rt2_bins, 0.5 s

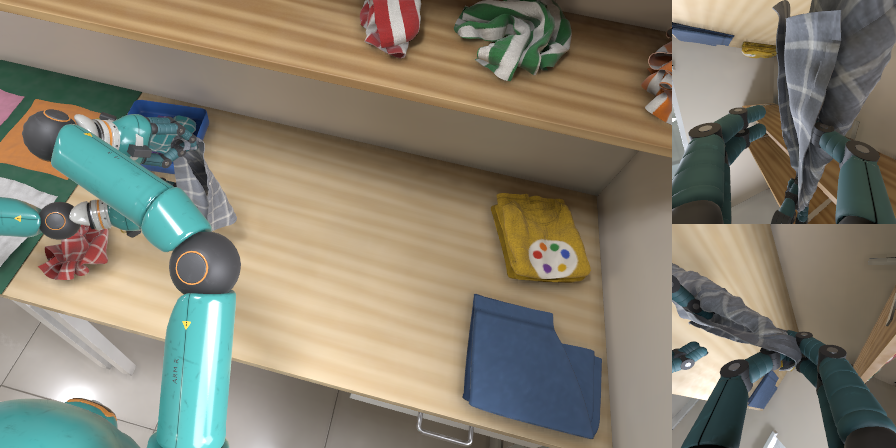R 620 -25 1170, 64 -46 -61, 59 -22 78, 0, tips 0 -1 144, 12 4 148, -12 3 147. L 582 -14 1036, 53 -84 -11, 84 54 1, 40, tips 0 29 146, 12 -28 147, -12 -28 147. Base. Camera 111 -402 1842, 53 8 -84, 25 -97 6

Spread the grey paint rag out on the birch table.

0 128 128 128 128 128 128 255 128 128 128 128 128 128 128 128 128 128 129 111 128 128 128 180 128 126 128 128 129 128 128 129 128 128 128 128
